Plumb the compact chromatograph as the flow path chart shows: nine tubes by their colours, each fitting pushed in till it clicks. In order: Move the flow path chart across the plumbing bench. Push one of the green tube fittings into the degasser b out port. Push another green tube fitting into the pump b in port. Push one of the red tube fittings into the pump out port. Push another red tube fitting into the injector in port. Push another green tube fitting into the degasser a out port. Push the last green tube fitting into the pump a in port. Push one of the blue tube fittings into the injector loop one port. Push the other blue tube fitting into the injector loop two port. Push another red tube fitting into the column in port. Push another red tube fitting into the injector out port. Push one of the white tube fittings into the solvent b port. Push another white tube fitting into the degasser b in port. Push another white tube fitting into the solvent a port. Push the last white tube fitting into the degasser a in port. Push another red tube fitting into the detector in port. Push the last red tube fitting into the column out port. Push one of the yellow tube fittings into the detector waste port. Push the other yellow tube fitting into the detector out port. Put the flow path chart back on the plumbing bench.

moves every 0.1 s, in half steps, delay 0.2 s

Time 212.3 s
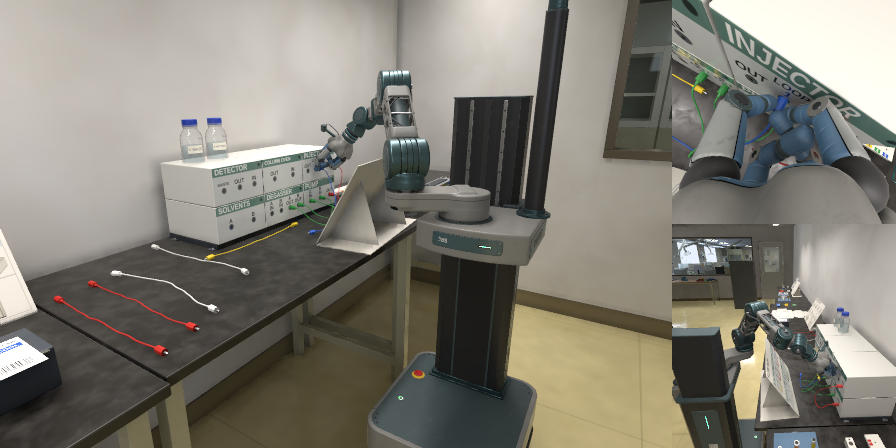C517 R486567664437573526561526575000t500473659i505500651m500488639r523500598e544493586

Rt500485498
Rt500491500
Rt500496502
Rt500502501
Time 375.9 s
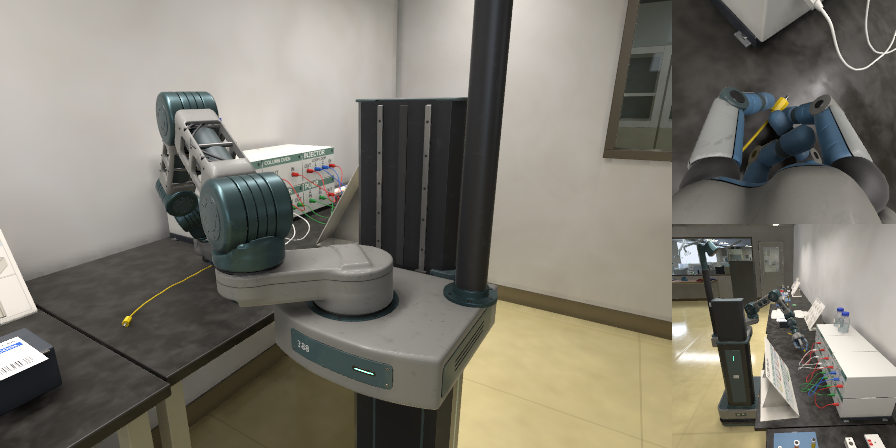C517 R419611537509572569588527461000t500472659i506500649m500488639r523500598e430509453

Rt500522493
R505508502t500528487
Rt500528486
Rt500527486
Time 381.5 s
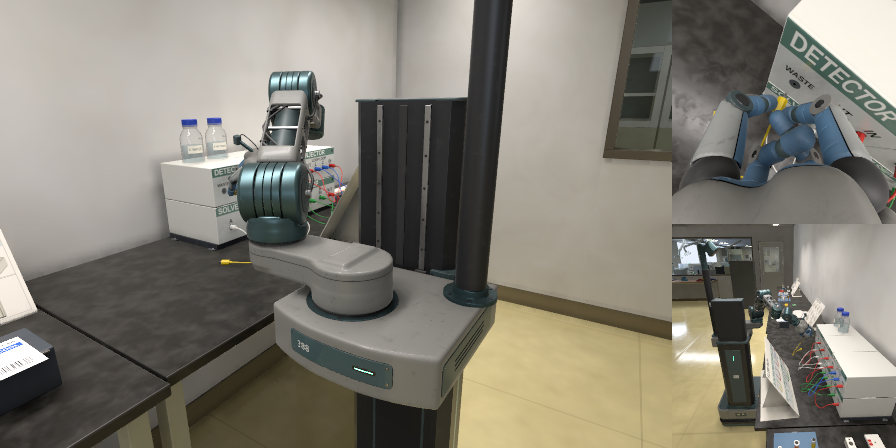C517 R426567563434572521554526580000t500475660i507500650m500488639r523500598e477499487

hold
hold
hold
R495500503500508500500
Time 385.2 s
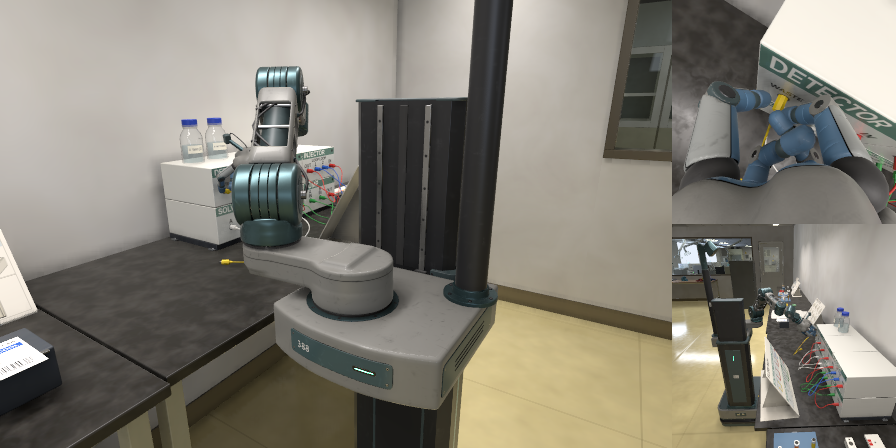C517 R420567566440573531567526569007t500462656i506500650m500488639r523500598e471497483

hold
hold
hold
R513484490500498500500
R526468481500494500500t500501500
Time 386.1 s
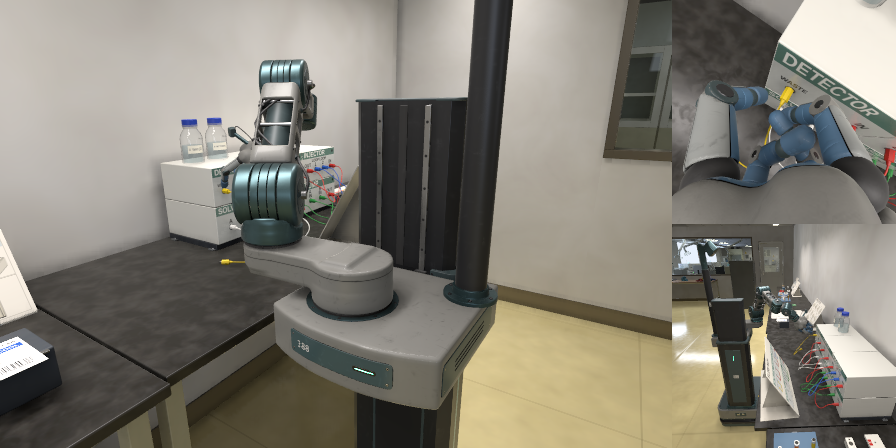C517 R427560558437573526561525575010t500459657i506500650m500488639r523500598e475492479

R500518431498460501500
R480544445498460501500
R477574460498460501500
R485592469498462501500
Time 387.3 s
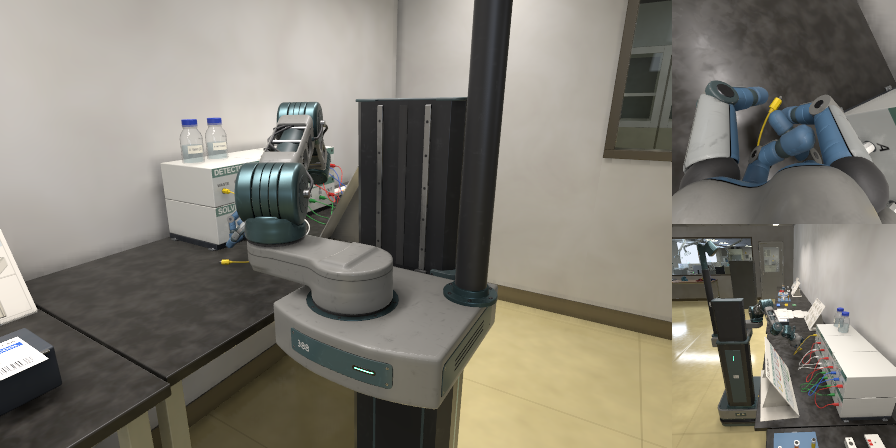C517 R426601535433571480499526597010t500459657i506500650m500488639r523500598e479516498

hold
hold
hold
R491518500
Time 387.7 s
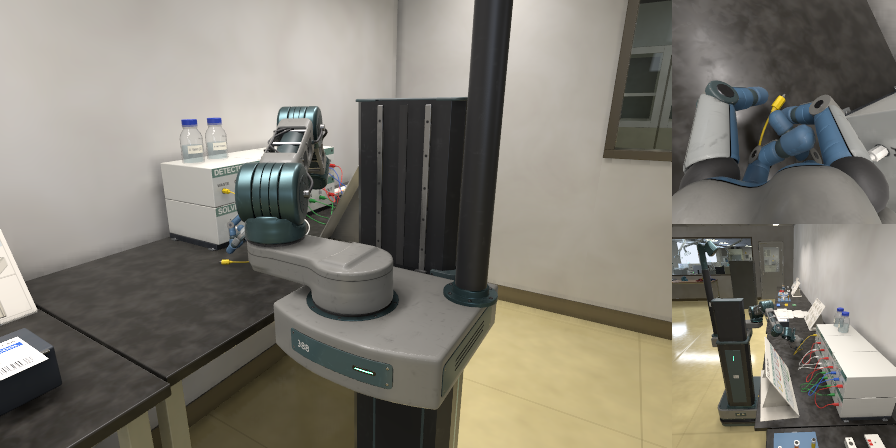C517 R426602535433572480499526597010t500459657i506500650m500488639r523500598e479517498

R484534500
R484538500500502500500
R491532500
R497526499
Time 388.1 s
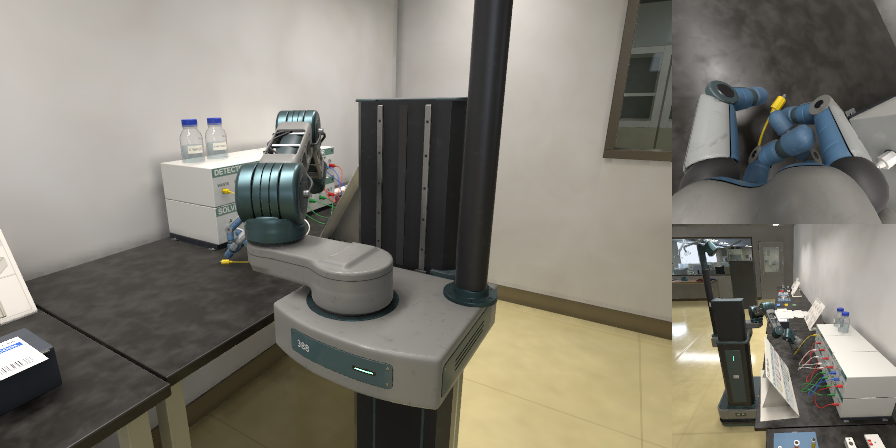C517 R423608535433572480499526596010t500459657i506500650m500488639r523500598e478520499

R498520501
R498512501
R500504500
hold
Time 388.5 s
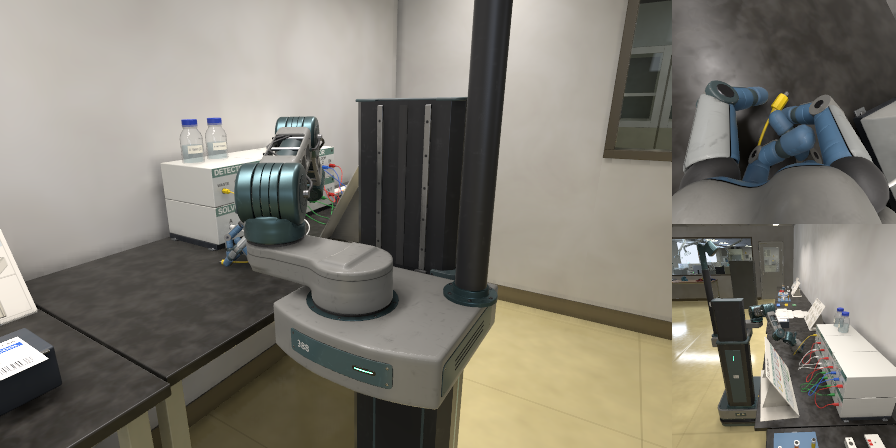C517 R423612535433572480500526597010t500459657i506500650m500488639r523500598e478523500

hold
hold
R498500501
R496500500
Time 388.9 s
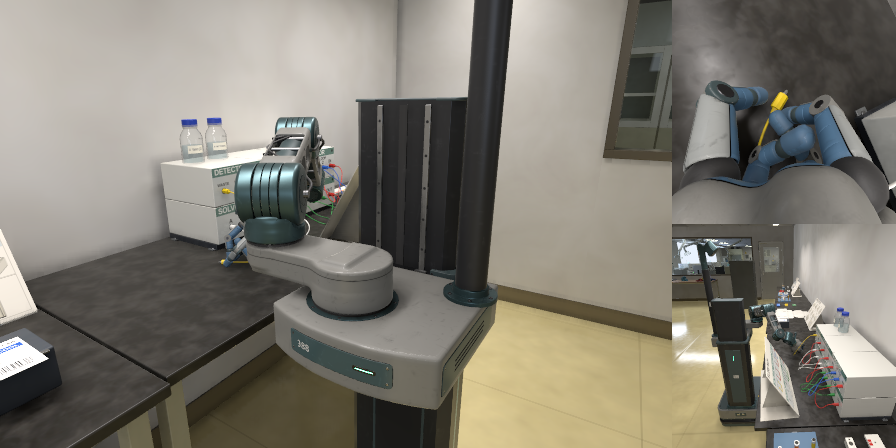C517 R423612535433572481500526597010t500459657i506500650m500488639r523500598e477523499

hold
hold
hold
Rt500511500
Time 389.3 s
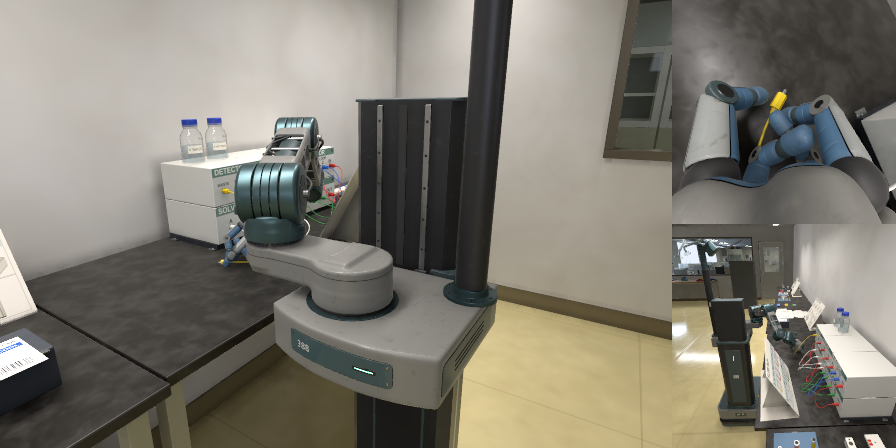C517 R422612535433572481500526597010t500459657i506500650m500488639r523500598e477523500

Rt500514502
Rt500515501
Rt500515500
Rt500517498
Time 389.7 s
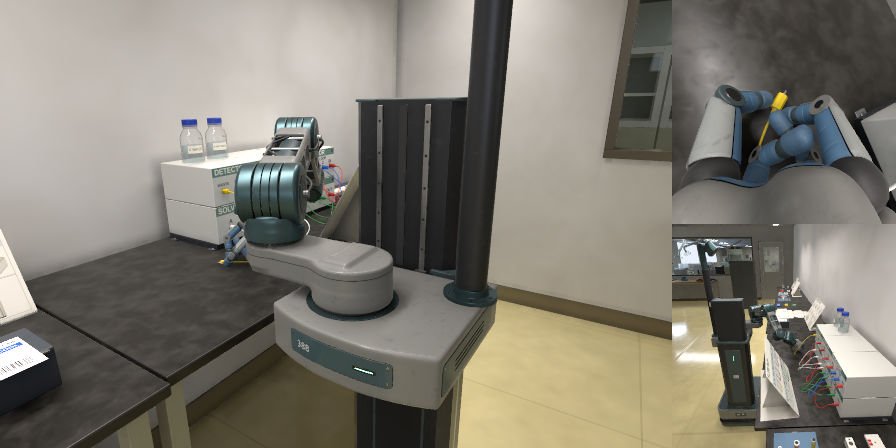C517 R422611535433572480500526597000t500470659i506500650m500488639r523500598e477523500

Rt500520495
Rt500524491
Rt500529485
Rt500529485
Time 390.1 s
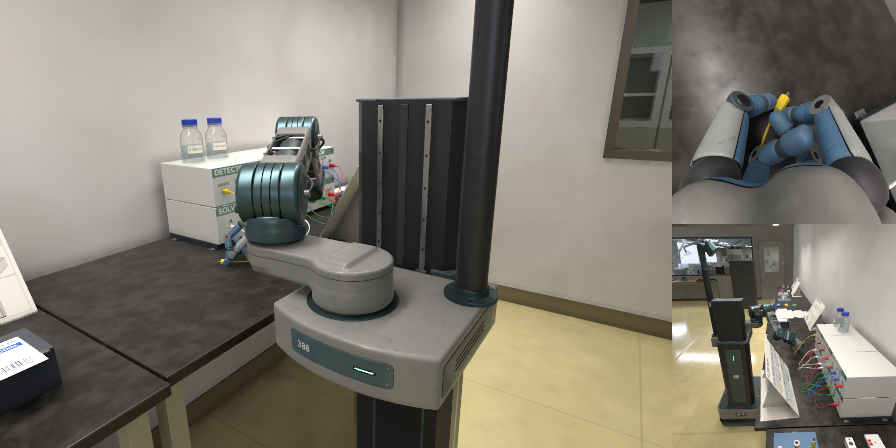C517 R423611535433571480499527596000t500474661i506500650m500488639r523500598e477523500

Rt500529485
Rt500529484
hold
hold
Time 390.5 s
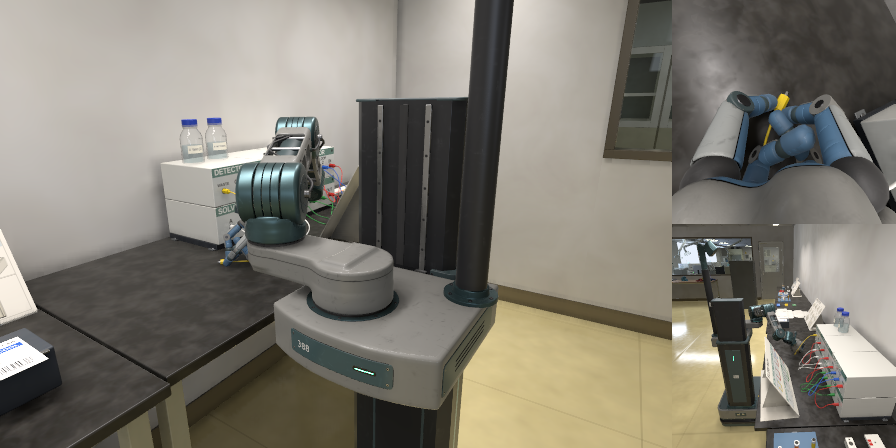C517 R422611535433571479499527596000t500475661i507500650m500488639r523500598e477523500

Rt500529484
hold
R500502504
R502478503502502499500
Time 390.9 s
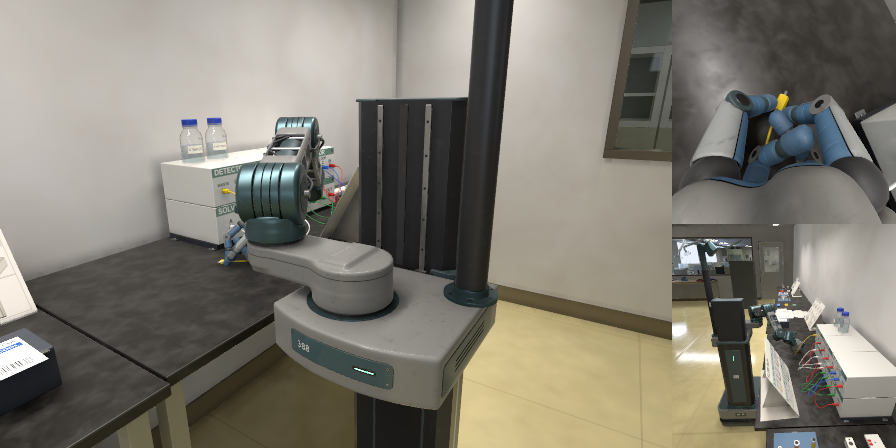C517 R422611535433571480499527596000t500475660i507500650m500488639r523500598e477523500

R503450501500504500500
R504420503501508502500
R507406512500512500500
R511396519500516500500
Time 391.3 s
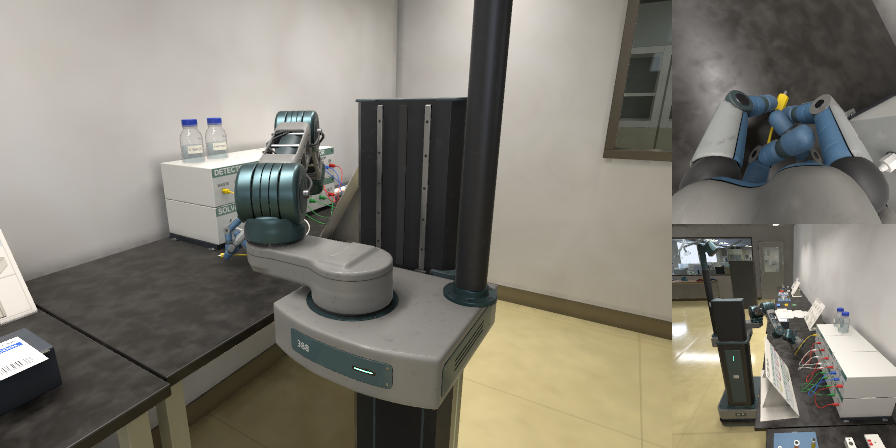C517 R423602535432571482503527596000t500475660i507500650m500488639r523500598e478516497

R513392523500520500500
R515392523500522500500
R515394526500522500500
R517396530500522500500
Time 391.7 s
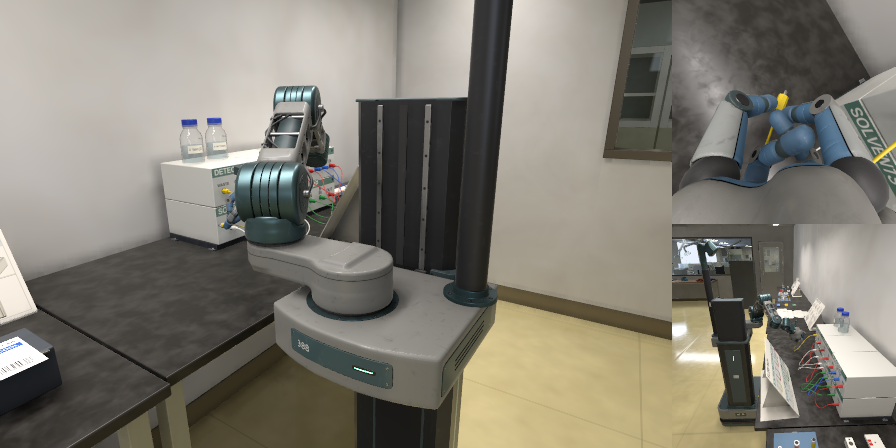C517 R425579540431572492516526595000t500475660i507500650m500488639r523500598e479503490

R521400537501522502500
R530416550501524502500
R540438567500526500500
R543474581500526500500
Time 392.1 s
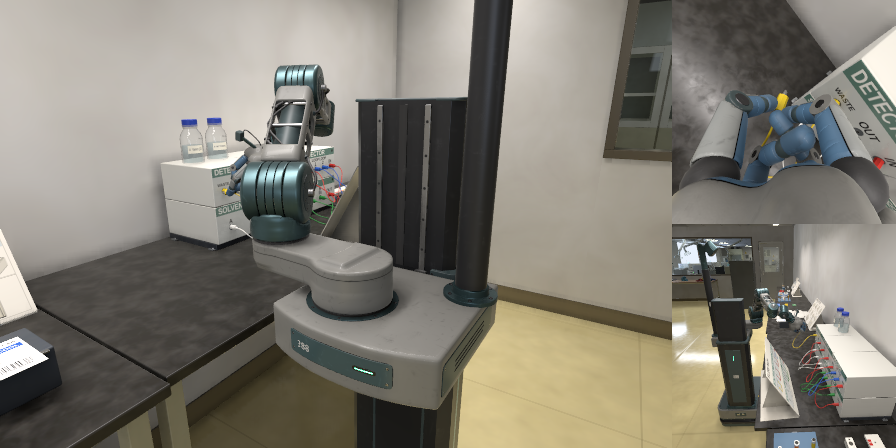C517 R430559549431572504532526591000t500475660i507500650m500488639r523500598e482495486

R539508590501526502500
R526536591501524502500
R509548582501520502500
R493550561502514499500
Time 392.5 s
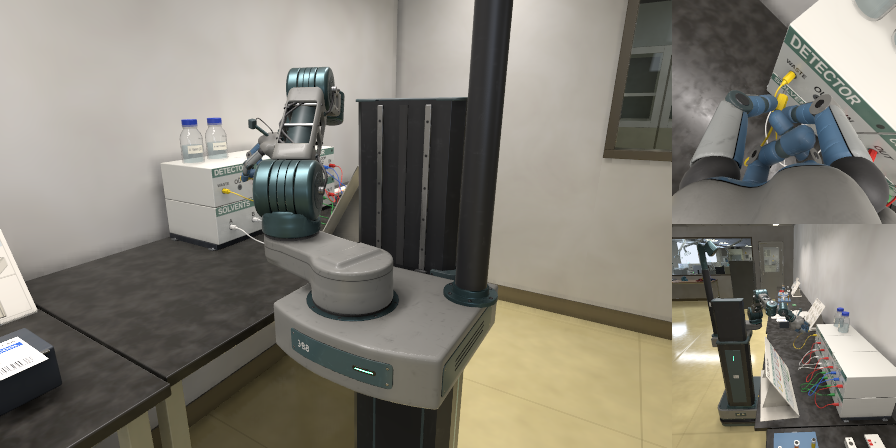C517 R437558567433572517548526584000t500475660i507500650m500488639r523500598e487499495

R481542540502508499500
R483526519
hold
hold
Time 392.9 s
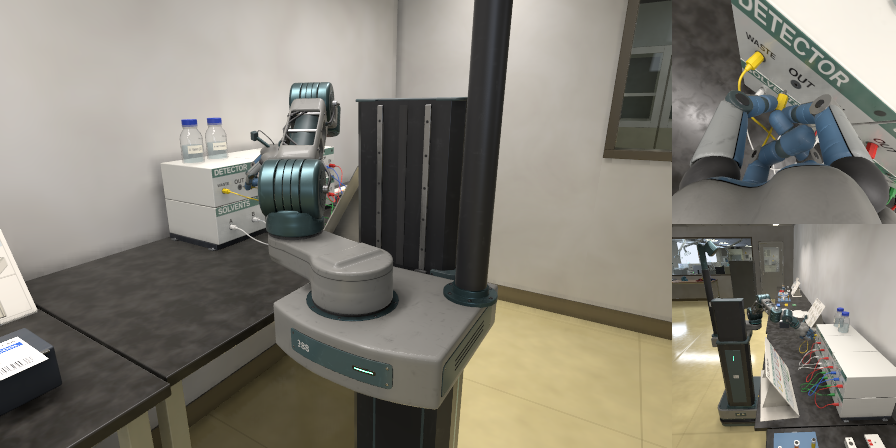C517 R435567576434572521554526580000t500475660i507500650m500488639r523500598e486505500

hold
hold
hold
hold
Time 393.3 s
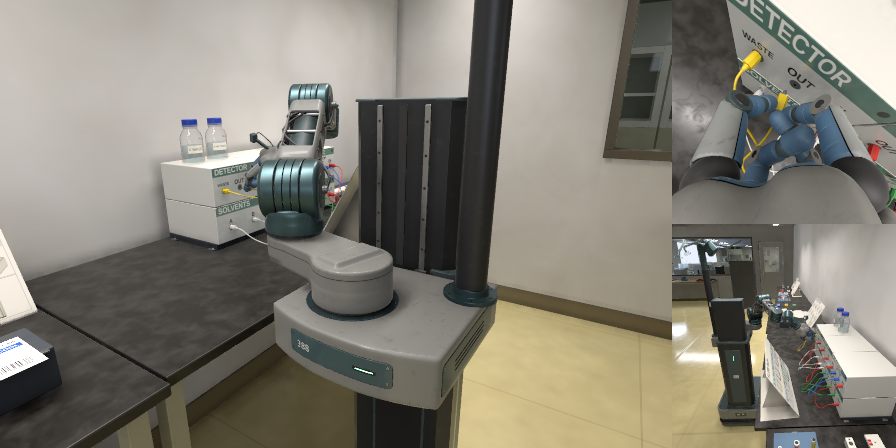C517 R435567576434572521554526580000t500475660i507500650m500488639r523500598e486505500

R498498501500508500500
R496498500500516500500e479492475
R492500498499522498500
R492500498499526498500
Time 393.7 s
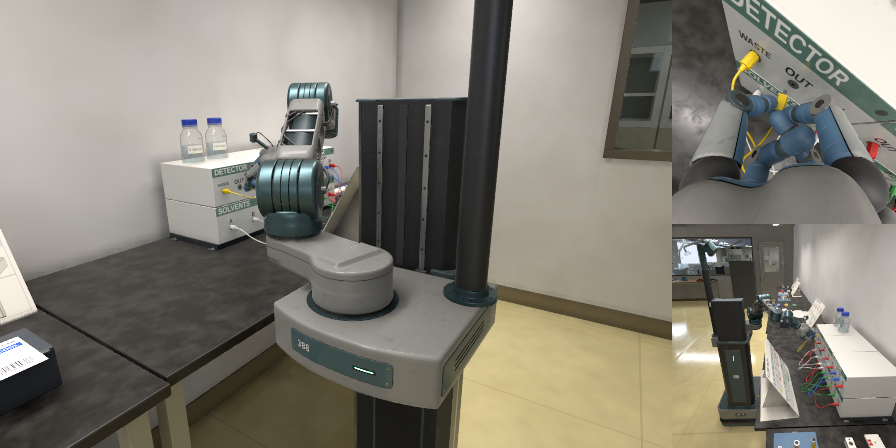C517 R434567577435572525558526577000t500475660i507500650m500488639r523500598e484504498

R494500501499524498500
R494500501499518498500
R491500505
R490500506500504500500
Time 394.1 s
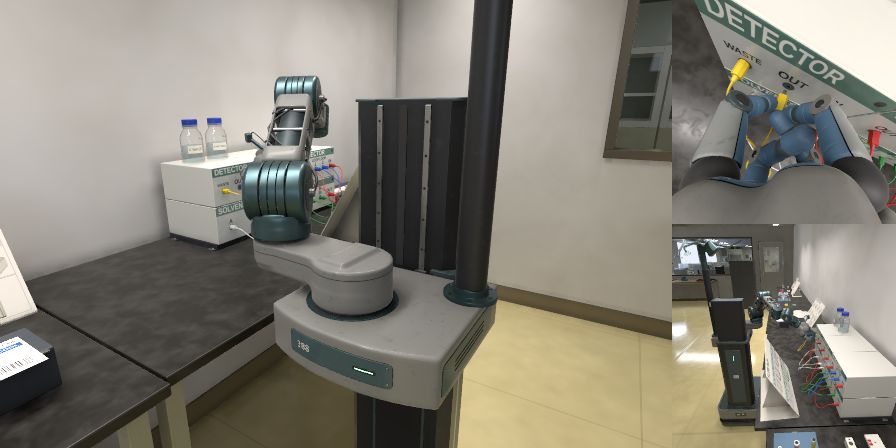C517 R433567577440573533569526568000t500475659i508500651m500488639r523500598e480501492

R491498508
R491496508
R491498505502500499500
hold
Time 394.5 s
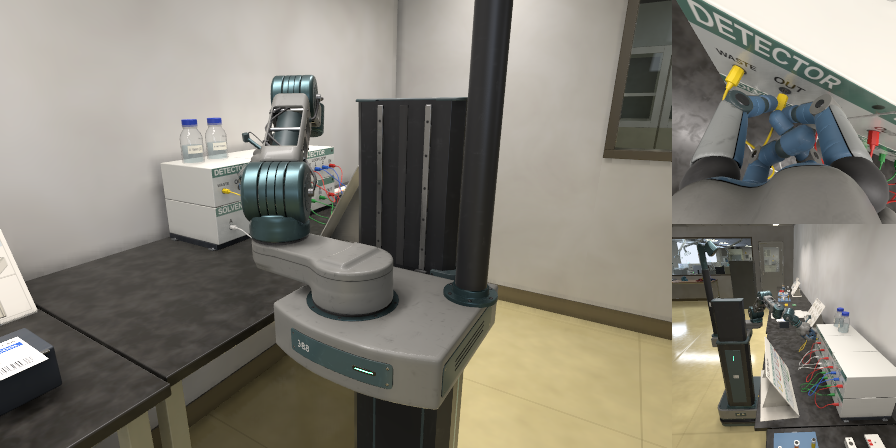C517 R432567578441573535571526565000t500475659i508500651m500488639r523500598e478501491

hold
hold
hold
R494500501500504500500
R493500499500508500500
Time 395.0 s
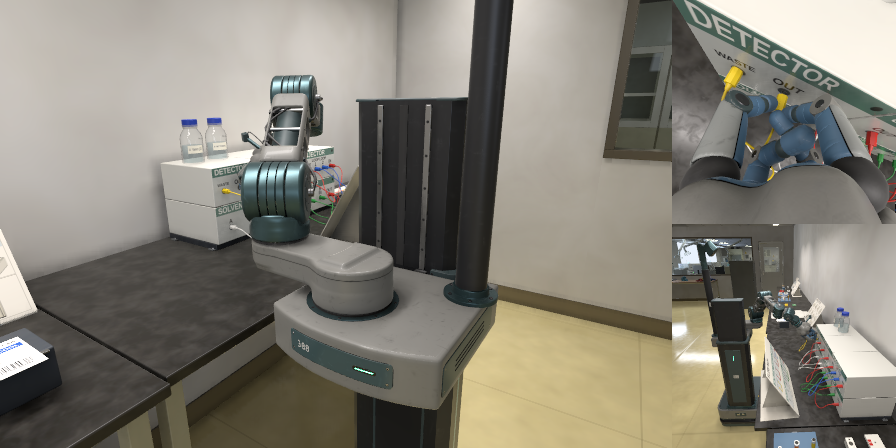C517 R431567578442573535571525565000t500475659i508500651m500488639r523500598e477501491

R492500498501510502500
R493500499501510502500
R490500503
R487498505
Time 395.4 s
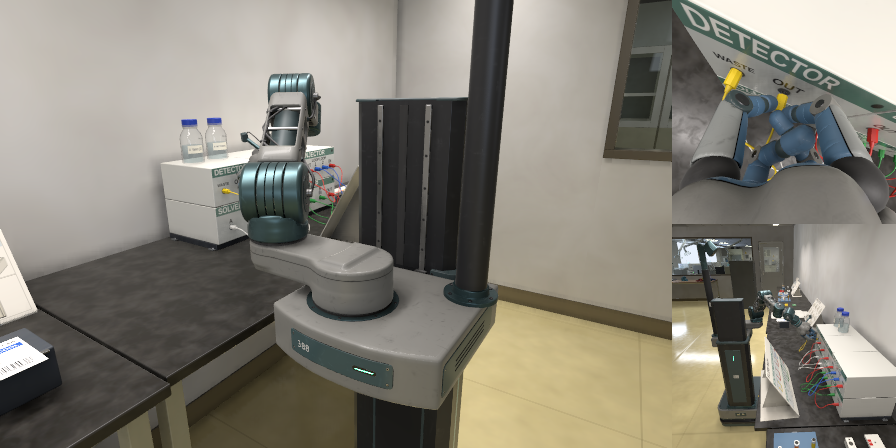C517 R431567578443573538575526561000t500475659i508500651m500488639r523500598e476499488

R486500508
R486500508
R484500509
R483500510
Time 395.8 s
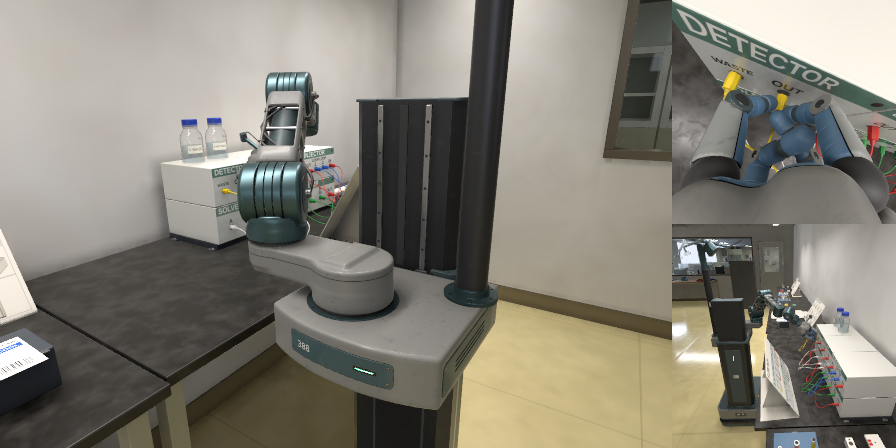C517 R431567578444573539576526560000t500475659i508500651m500488639r523500598e475499488

hold
R486500508
hold
hold
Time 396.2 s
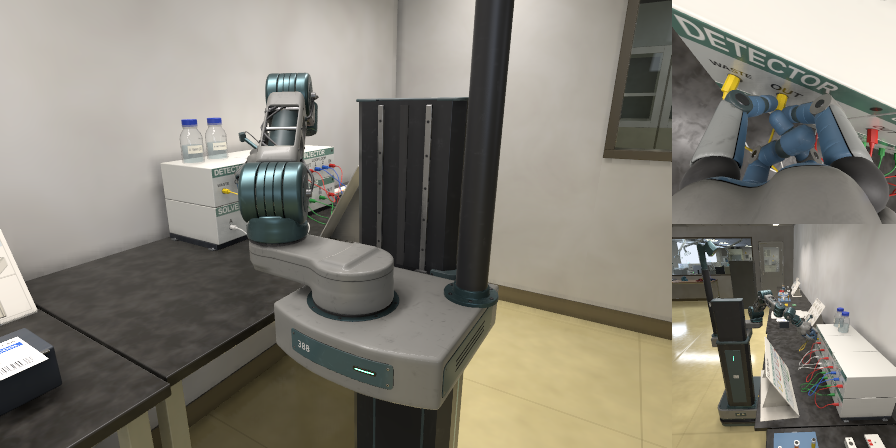C517 R430567579444573539575526560000t500475659i508500650m500488639r523500598e475500489

R498500501
R503500498
R503500498
R503498498
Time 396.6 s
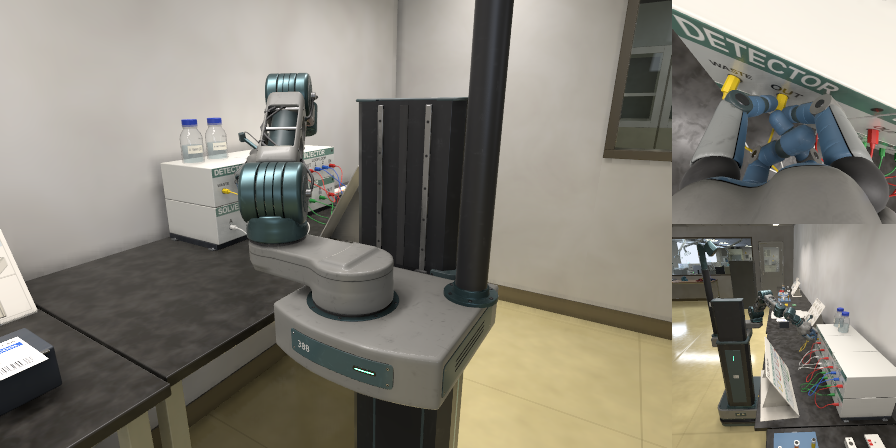C517 R430567579444573539575526560000t500476659i508500651m500488640r523500598e475499488

hold
R503498498
hold
Rt500486499i485500489
Rt500490496
Rt500490496
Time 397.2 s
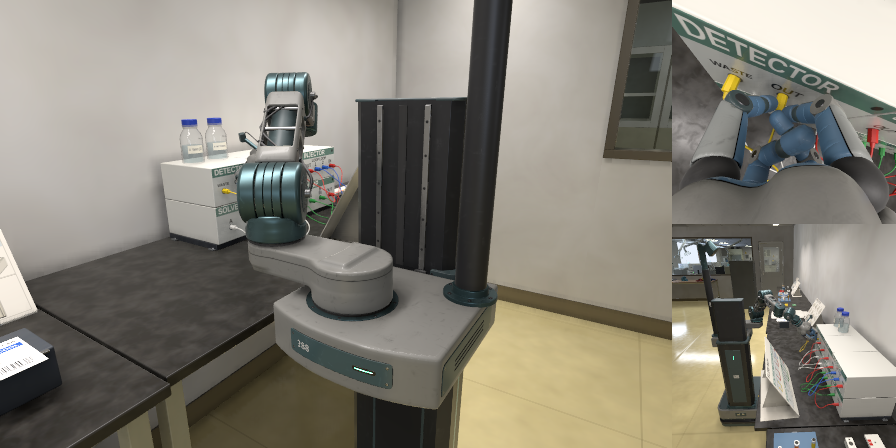C517 R430567579444573540576526560000t500475659i508500651m500489640r523500598e475499488

R502500499t500485499
Rt500490502
Rt500496502
R499500498
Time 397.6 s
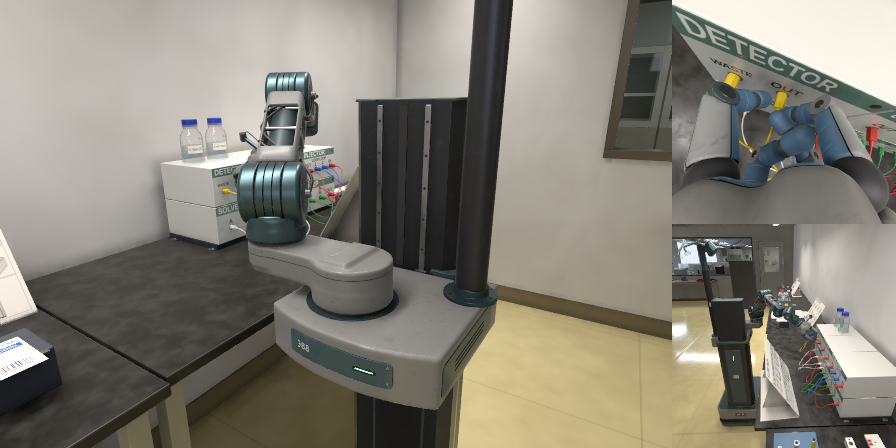C517 R430567578444573539576526560010t500459656i507500650m500488639r523500598e475499488

hold
Rt500501500
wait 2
R510482494t500502500i530500507m500546518r466500548
R522464486i533500507r444500557
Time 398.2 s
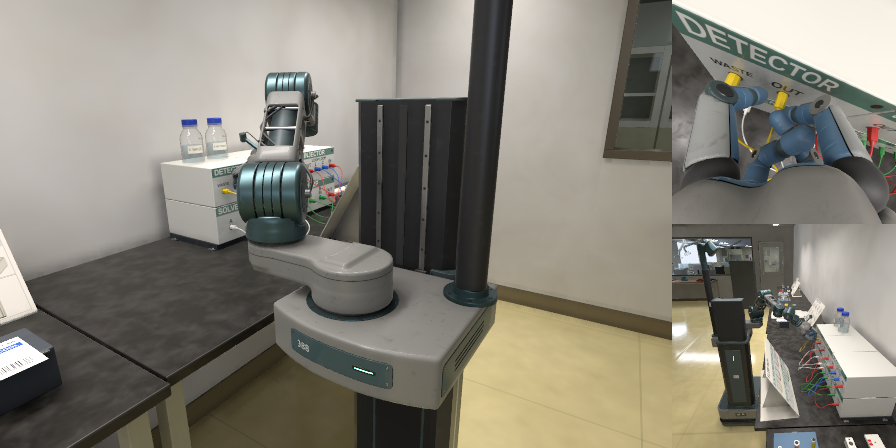C517 R430567578444573540576526560011t500459657i506500650m500488639r523500598e475499488

R530442481500502500500i528500506m500541516
R532426475m500523504r460500520
R530412472500500500500r479500507
R529406470i502500500
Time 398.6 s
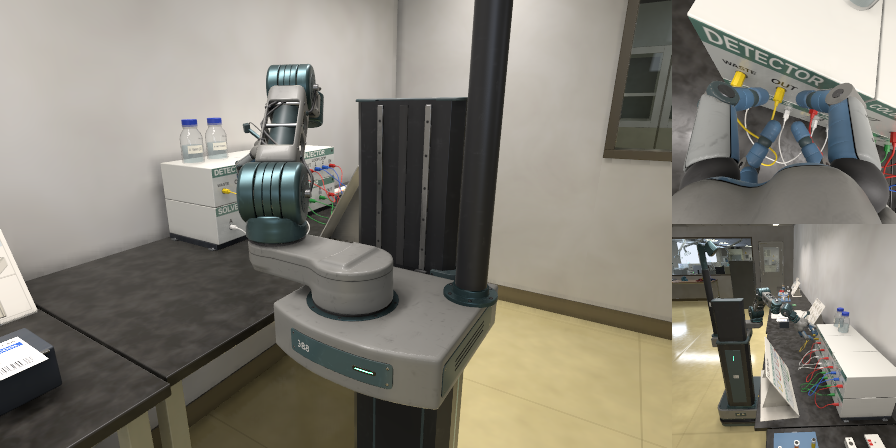C517 R436556575444572540576526560053t500460657i538500657m500532657r471500654e477494483

R526404469
R527404471
R527406471
R526412472
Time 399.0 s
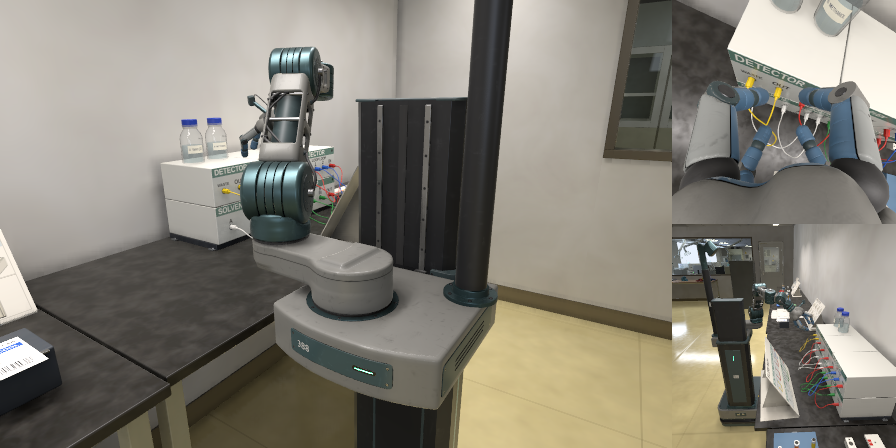C517 R442536568444572541576525560060t500460657i539500657m500539657r460500657e481487476

R520428478
R515448485
R509472491
hold
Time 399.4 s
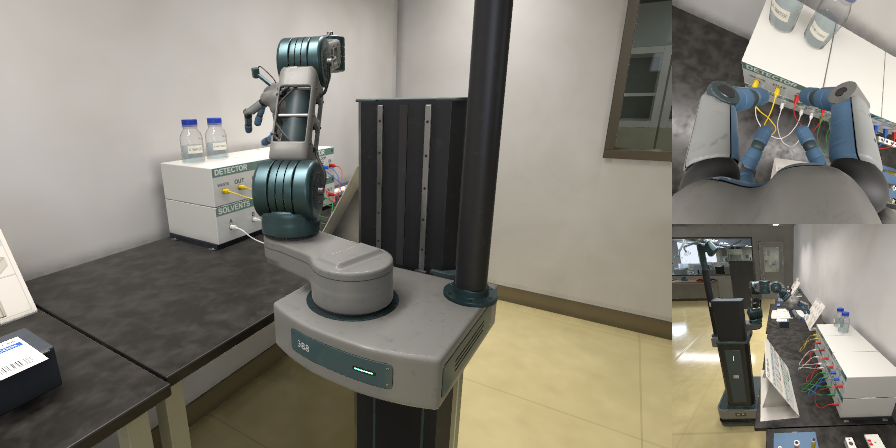C517 R446520564444573541576525560060t500460657i540500657m500539657r460500657e486483476

hold
hold
hold
B497500500
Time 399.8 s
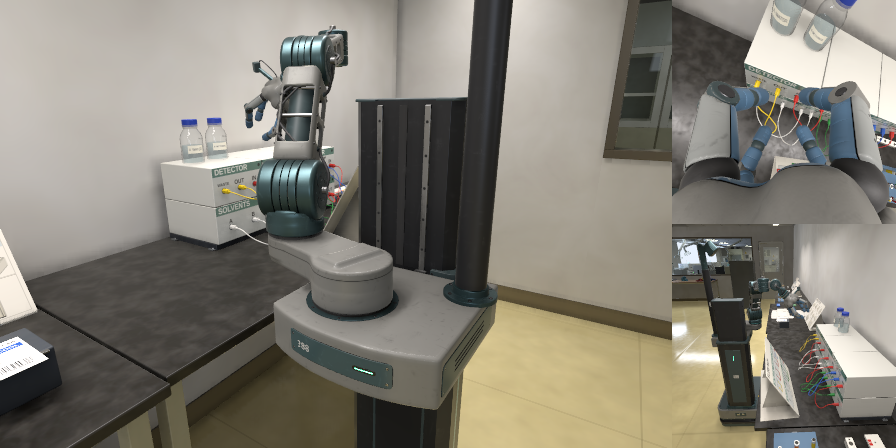C517 R447519563444573540576526560060t500460657i540500657m500539657r460500657e487483476

B486500501
R501500502 B471500503
B458500505
B449500507
